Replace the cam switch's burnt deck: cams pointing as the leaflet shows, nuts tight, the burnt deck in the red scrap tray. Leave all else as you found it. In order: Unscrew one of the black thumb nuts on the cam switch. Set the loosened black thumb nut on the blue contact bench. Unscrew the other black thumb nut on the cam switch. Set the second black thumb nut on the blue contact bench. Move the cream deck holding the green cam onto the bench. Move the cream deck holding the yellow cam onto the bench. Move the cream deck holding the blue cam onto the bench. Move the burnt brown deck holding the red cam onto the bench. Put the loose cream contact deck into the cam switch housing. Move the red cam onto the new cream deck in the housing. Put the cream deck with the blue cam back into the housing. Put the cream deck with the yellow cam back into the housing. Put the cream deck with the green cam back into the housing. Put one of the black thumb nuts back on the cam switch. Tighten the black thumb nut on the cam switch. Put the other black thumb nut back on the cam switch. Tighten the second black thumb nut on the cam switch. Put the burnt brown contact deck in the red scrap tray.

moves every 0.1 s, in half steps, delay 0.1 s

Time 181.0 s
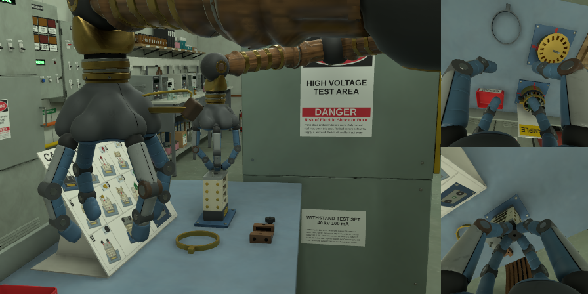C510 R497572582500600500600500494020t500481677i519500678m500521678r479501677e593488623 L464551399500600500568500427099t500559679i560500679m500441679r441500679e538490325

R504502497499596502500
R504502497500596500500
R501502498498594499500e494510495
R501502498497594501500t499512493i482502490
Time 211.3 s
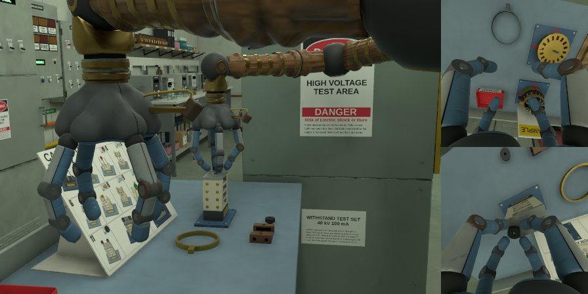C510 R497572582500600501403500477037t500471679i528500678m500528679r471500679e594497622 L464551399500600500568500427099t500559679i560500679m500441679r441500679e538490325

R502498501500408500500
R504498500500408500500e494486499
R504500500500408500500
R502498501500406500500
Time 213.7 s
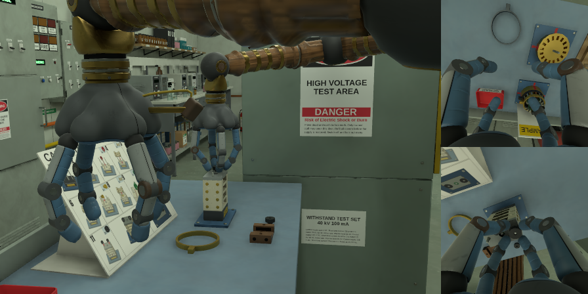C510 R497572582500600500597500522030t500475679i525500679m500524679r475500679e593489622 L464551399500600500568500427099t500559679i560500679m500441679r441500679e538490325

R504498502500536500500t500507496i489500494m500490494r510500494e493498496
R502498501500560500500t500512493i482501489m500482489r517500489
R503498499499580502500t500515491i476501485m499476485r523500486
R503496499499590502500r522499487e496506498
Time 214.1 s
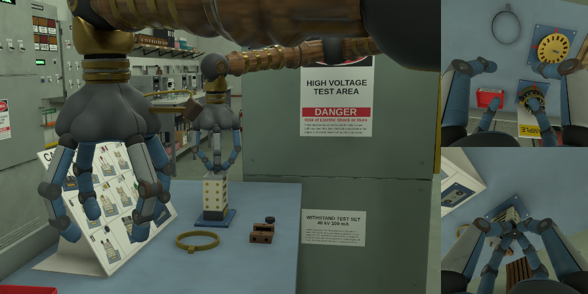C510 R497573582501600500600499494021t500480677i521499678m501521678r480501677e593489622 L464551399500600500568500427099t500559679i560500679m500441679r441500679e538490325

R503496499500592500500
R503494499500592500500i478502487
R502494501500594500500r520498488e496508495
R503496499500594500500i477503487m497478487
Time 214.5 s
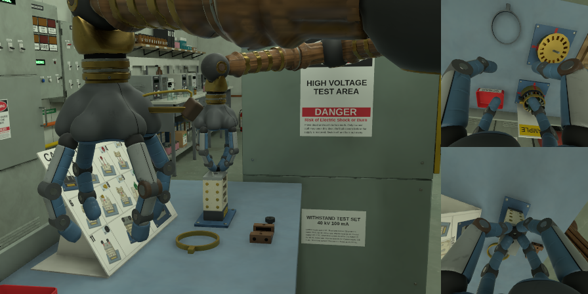C510 R497573582500600500573500432020t500480677i521498677m502520677r481501677e593491623 L464551399500600500568500427099t500559679i560500679m500441679r441500679e538491325

R503496499500592500500e497508496
R503494499500592500500
R503494499500592500500e497510496
R503494499500592500500
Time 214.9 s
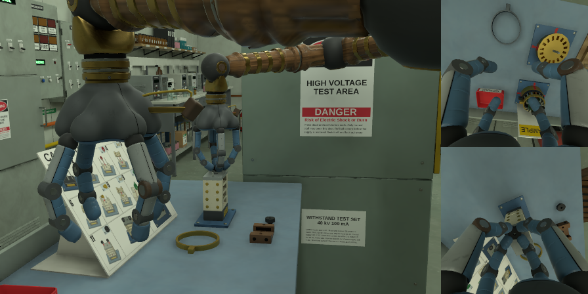C510 R497573582500600500511500401020t500480677i520498678m501520677r481500677e593493622 L464551399500600500568500427099t500559679i560500679m500441679r441500679e538490325

R503494499500592500500e497510496
R503494499499592502500e493504496
R503494499499592502500
R501494498500594500500
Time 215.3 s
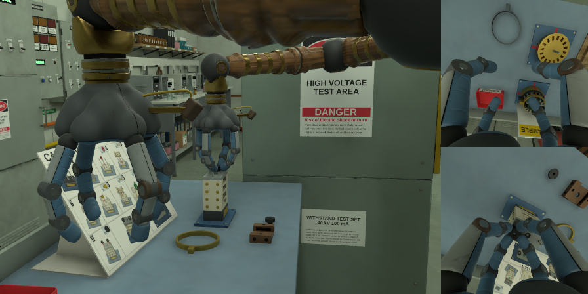C510 R497573582500600500444500417020t500480677i520498678m501520677r481500677e594494622 L464551399500600500568500427099t500559679i560500679m500441679r441500679e538490325

R501494498500596500500e492510494
R501494498500598500500i478504486m497479487r521498487
R503494499499598502500e496512495
R503494499499596502500
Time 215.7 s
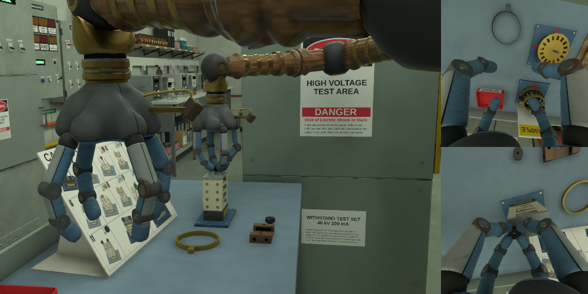C510 R497573582501600500403501475020t500480677i520498677m501519677r480500677e594497622 L464551399500600500568500427099t500559679i560500679m500441679r441500679e538490325

R503494499500596500500e496516494
R501494498500596500500e492510494
R501494498500598500500
R501494498499598502500t500515491i479506487m496479487r521496487
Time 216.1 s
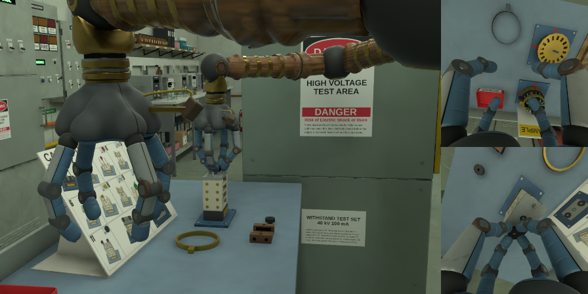C510 R497573582501600500411500546020t500480677i520498677m501519677r480501677e594500622 L464551399500600500568500427099t500559679i560500679m500441679r441500679e538490325

R501494498499598502500e496516494
R501494498500598500500
R500494500502598501500t500514492i479508487m493479487r521493487e495514493
R500494500501598503500
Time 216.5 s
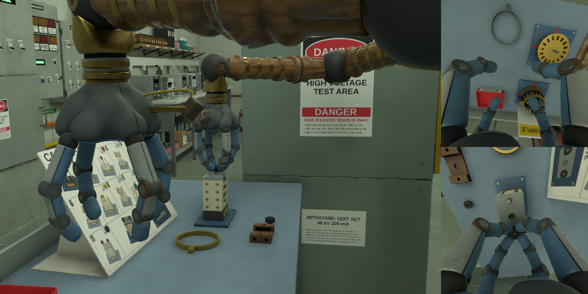C510 R497573582501600500466500594020t500480677i520496677m504520677r481503677e594504621 L464551399500600500568500427099t500559679i560500679m500441679r441500679e538490325

R500494500499598502500i479510487m490479487r521490487e496516494
R500494500500598500500
R500494500500600500500i479512487m488478486r520487487
R502494501500600500500i481515488m486478487r521484487e496520491
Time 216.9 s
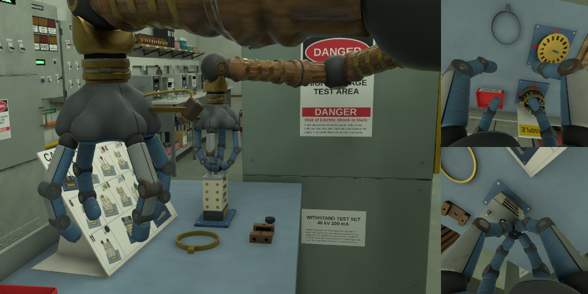C510 R497573582501600500536500593020t500480677i518494677m506520677r481507677e594508620 L464551399500600500568500427099t500559679i560500679m500441679r441500679e538490325

R504494500502574501500i483519489m483479487r521478487
R505492498502534501500t501513492i485521490m481479487r522476486
hold
Rt501513492m479479487
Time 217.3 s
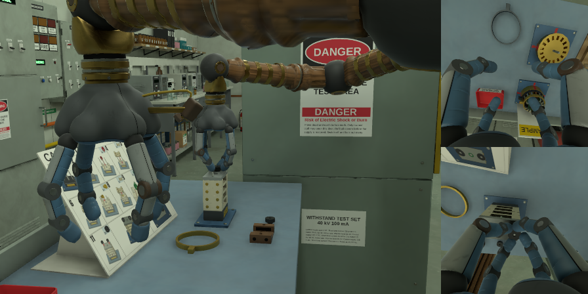C510 R497573582501600500577500564018t500482676i516492676m508519676r481510676e594511619 L464551399500600500568500427099t500559679i560500679m500441679r441500679e538490325

Rt501513493i485519490m481479487r522479487
R505494498499504502500t500506497i492507496m493489495r511491495
Rt500499500i501500500m501500500r500499500
R504494500500506500500m500501500r499500500
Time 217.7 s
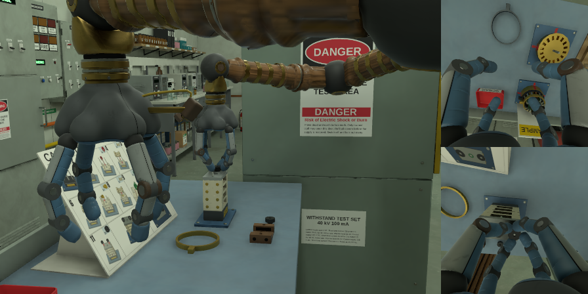C510 R497573582500600500577500563018t500481677i517491676m510519677r481511676e595512619 L464551399500600500568500427099t500559679i560500679m500441679r441500679e538490325

R503494499t500499500i501502500m498502500r498499500
R503488499t500498500i501502500m497502500r497499500
R504478502t500497500i502502500m497503500r496499500
R506456501500498500500t500494500i508505500m495506500r494495501
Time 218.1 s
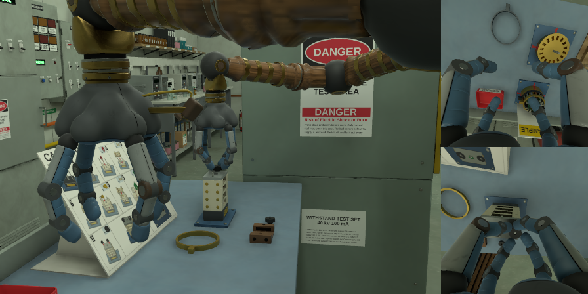C510 R497571582500600500579500562024t500479677i519491677m509522677r478511676e594511619 L464551399500600500568500427099t500559679i560500679m500441679r441500679e538490325

R507432499500494500500t500494501i509506502m494507501r494492502e491466504
R521434490500476500500t500495502i508506502m494505502r495492502e499460511
R541458481500450500500m496503501r497495501
R556482475500434500500t500498501i502502501m497501501r498497501
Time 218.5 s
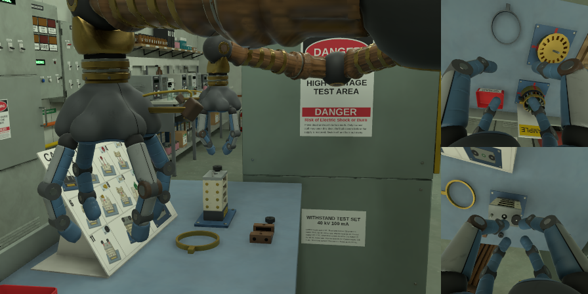C510 R500559580500600500570500572037t500472678i528498678m502529678r472503678e595505621 L464551399500600500568500427099t500559679i560500679m500441679r441500679e538490325

R559498472498426499500e526496516
R558508471499422497500
R555514472501420498500
R552518473498418499500i500501500e522506509
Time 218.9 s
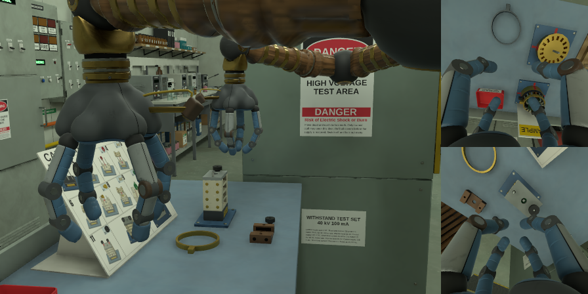C510 R512559574500600501520499598039t500471679i529499679m500530679r470501679e601504625 L464551399500600500568500427099t500559679i560500679m500441679r441500679e538490325

R551522475498418499500e522502509
R548526477498418499500e520502508
R544530480499418497500e517506506
R539534482501418498500e515508506
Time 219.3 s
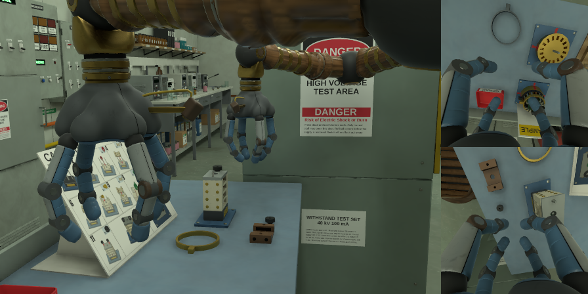C510 R522564568500600500459500591039t500470679i529500679m500529679r470501679e607504627 L464551399500600500568500427099t500559679i560500679m500441679r441500679e538490325

R533538483500418500500e513506505
R532542485498418499500e513504505
R529544488498420499500e512504504
R523548490500420500500e506506501
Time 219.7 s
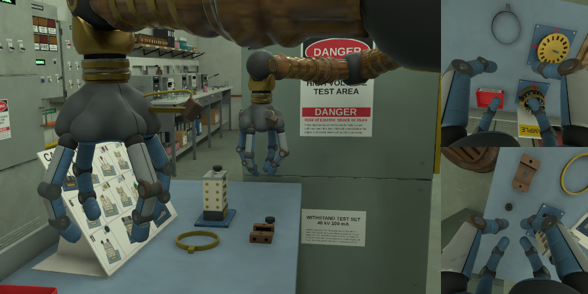C510 R529573564500600500413500549039t500470679i529500679m500529679r470500679e611505629 L464551399500600500568500427099t500559679i560500679m500441679r441500679e538490325

R521552490500420500500e504506500
R520554492498420499500e503504499
R513556496500422500500e501506498
R510556498500426500500e496504498
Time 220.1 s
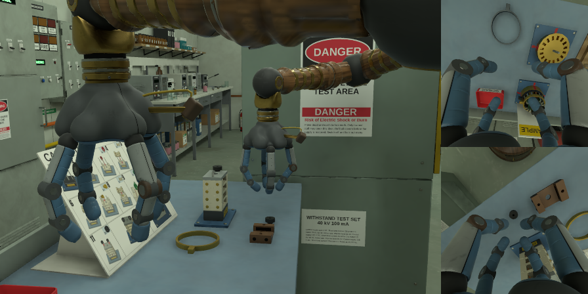C510 R533585562500600500400500490039t500470679i529500679m500529679r470500679e613506629 L464551399500600500568500427099t500559679i560500679m500441679r441500679e538490325

R508554497500434500500
R505542498500450500500
R504526500499468502500
R504514502499484502500
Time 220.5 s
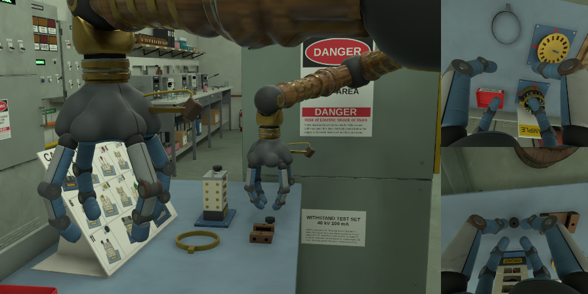C510 R534596562500600500414501449039t500470679i529500679m500529679r470500679e612507629 L464551399500600500568500427099t500559679i560500679m500441679r441500679e538490325

R504504502500494500500
hold
hold
R503500499
R503510499
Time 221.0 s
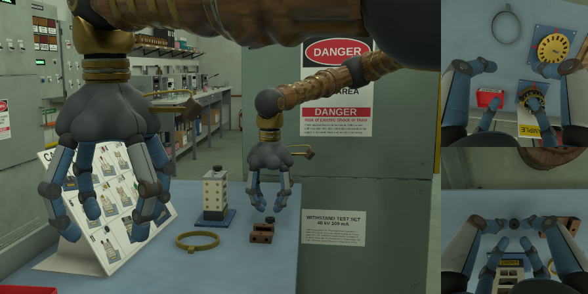C510 R534597562500600500417500444039t500470679i529500679m500529679r470500679e612508629 L464551399500600500568500427099t500559679i560500679m500441679r441500679e538490325

R502522501
R502532501
R502538501
R502532501e496514494
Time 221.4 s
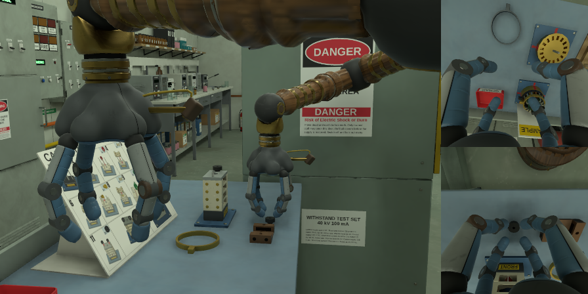C510 R534602562500600500417500445039t500470679i529500679m500529679r470500679e612510628 L464551399500600500568500427099t500559679i560500679m500441679r441500679e538490325

R504522500e497508496
R504510502e498502499
Re498502499
Rm500501500
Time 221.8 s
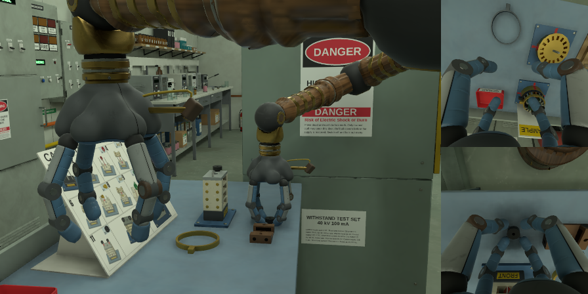C510 R534607562500600500417500445039t500471679i529500679m500529679r471500679e612512627 L464551399500600500568500427099t500559679i560500679m500441679r441500679e538490325

Ri501500500
Rt500503500i498500500m500497500r503499500
Rt500505500i495500500m500495500r505499500
Rt500505500
Rt500505500i495500500m500495500r505500500
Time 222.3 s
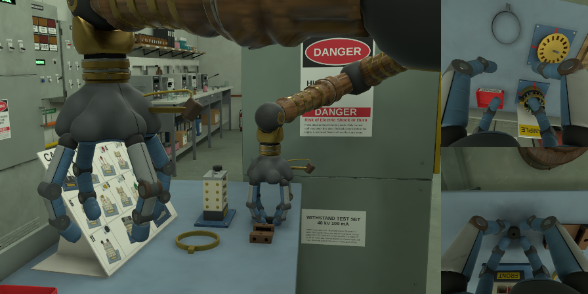C510 R534607562500600500417500445032t500474679i527500679m500526679r474500679e612512627 L464551399500600500568500427099t500559679i560500679m500441679r441500679e538490325

R502502501t500505500i495500500m500495500r505500500
Ri495500500m500495500r505500500
Rt500503499i495500498m500495498r505500498
Rt500506496i491500495m500490495r510500495
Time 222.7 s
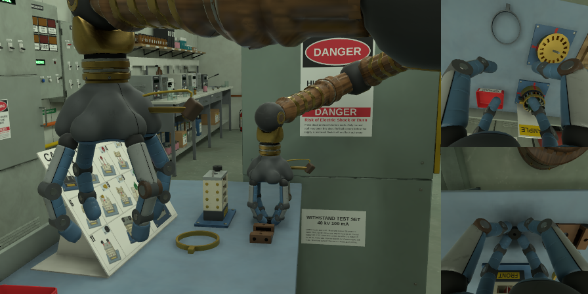C510 R534607562500600500417500445024t500479679i522500679m500522679r478500679e612512627 L464551399500600500568500427099t500559679i560500679m500441679r441500679e538490325

R504500502t500510494i487500492m500486492r514500492
R502490501t500509495
R502474501i489500494
R502456501500496500500m499488493r512500493
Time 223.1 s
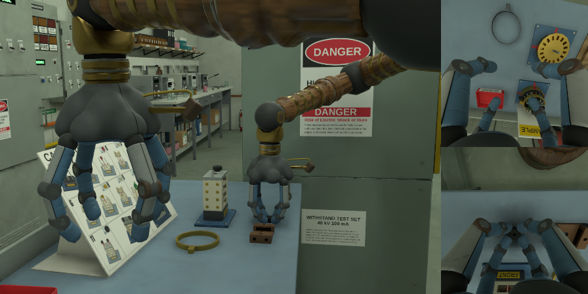C510 R534605562500600500417500445021t500480678i520500678m501520678r480500678e612512627 L464551399500600500568500427099t500559679i560500679m500441679r441500679e538490325

R503446499500486500500
R502440501500464500500
R501438503500442500500e488440510
R499436502500430500500e485432508
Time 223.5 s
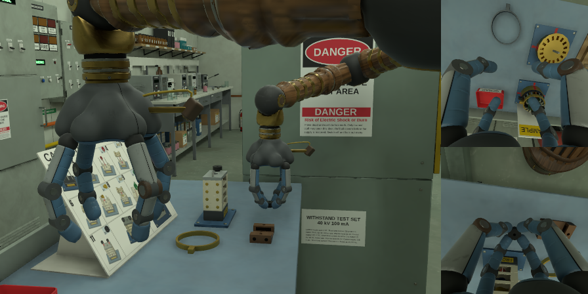C510 R533593562500600501429500429021t500480678i520500678m501520677r480500678e611505629 L464551399500600500568500427099t500559679i560500679m500441679r441500679e538490325

R496434500498426499500
R493434501498424499500
R492436503500422500500
R489440503500420500500e484448496
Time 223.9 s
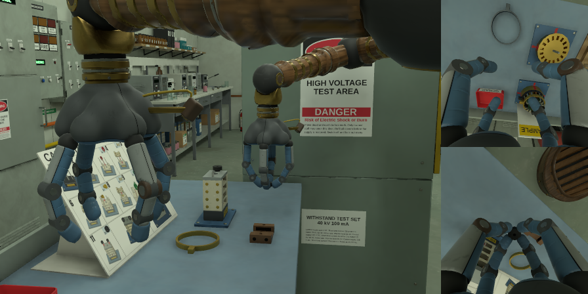C510 R532579562500600500478500402021t500480678i520500678m501520677r480500678e609492630 L464551399500600500568500427099t500559679i560500679m500441679r441500679e538490325

R485442503500420500500
R479446502500420500500
R477452502500418500500
R469454504500418500500e474470489 Le495500502
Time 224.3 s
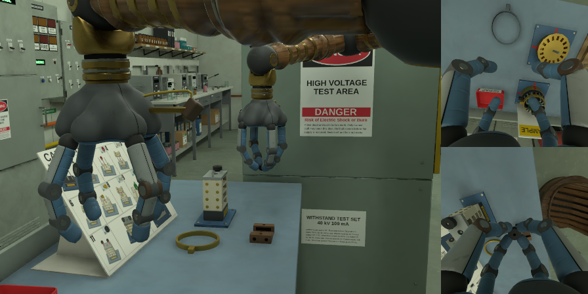C510 R528567562500600500539500408021t500480678i520500678m501520677r480500678e607482630 L464551399500600500568500427099t500559679i560500679m500441679r441500679e538489325

R463462506500418500500i489501494m498488494r512499494e470472484
R455470504500418500500e464482482
R448476505500420500500
R441488506500424500500
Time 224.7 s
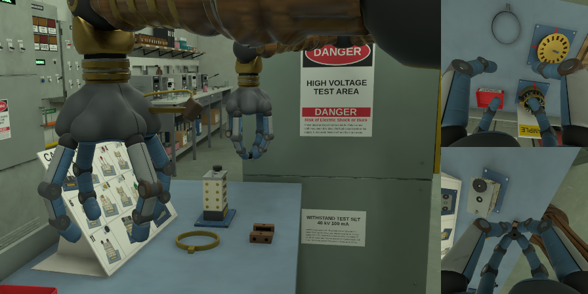C510 R518559563500600500585500448021t500480678i520500677m500520678r480500678e601476627 L464551399500600500568500427099t500559679i560500679m500441679r441500679e538490325

R436498506499424502500e453506474
R434498506499426502500
R436498507501428503500
R441506506501434503500e455510470
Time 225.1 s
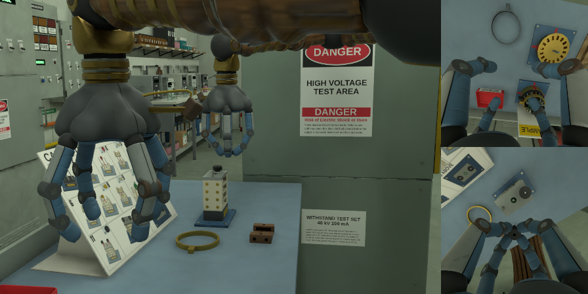C510 R503559564501600499600499502021t500480678i520500677m500520678r480500678e592476622 L464551399500600500568500427099t500559679i560500679m500441679r441500679e538489325

R453514505501444503500
R471520503501464503500
R490522502501484503500
R501516503
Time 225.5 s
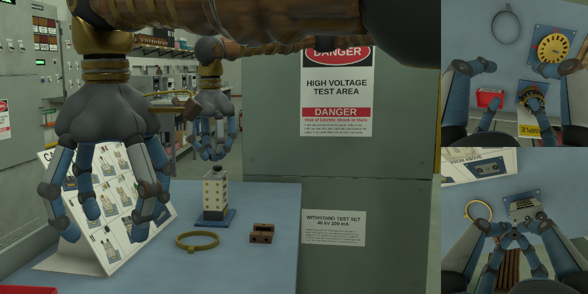C510 R494562565501600500593499537021t500480678i520500677m500520678r480500678e584479617 L464551399500600500568500427099t500559679i560500679m500441679r441500679e538490325

hold
hold
hold
R502506501
